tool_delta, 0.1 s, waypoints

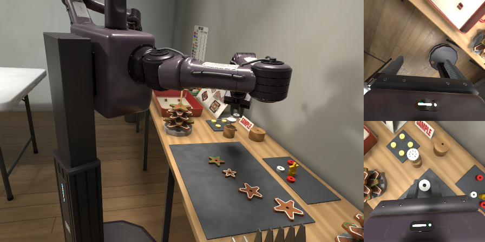R 288 375 990, 22 86 45, 90 0 -43, 29. L -252 300 1360, 0 100 0, 72 0 -69, 110. Base. Camera 555, 4 40 91, 100 -10 0

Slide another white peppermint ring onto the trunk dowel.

R512449486500500501495 L500501500 B500500500
